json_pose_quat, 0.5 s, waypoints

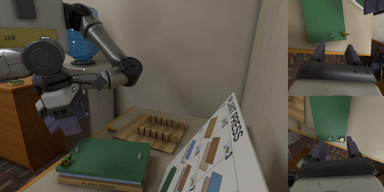R 527 -7 180, 3 25 -97, 79 -59 -13, 57. L 407 -7 118, 77 3 -64, 36 -85 39, 57. Base. Camera 959 -150 392, -72 62 -32, 65 76 0
{"right": {"position": [0.527, -0.007, 0.180], "rotation": [0.105, -0.890, -0.438, -0.070], "gripper": 0.057}, "left": {"position": [0.407, -0.007, 0.118], "rotation": [0.105, 0.868, 0.255, 0.413], "gripper": 0.057}, "base": [0.000, 0.000, 0.000]}

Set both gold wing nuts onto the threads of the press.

{"right": {"position": [0.506, -0.038, 0.124], "rotation": [0.007, -0.966, -0.258, -0.004]}, "left": {"position": [0.366, 0.124, 0.099], "rotation": [0.062, 0.830, 0.524, 0.181]}}
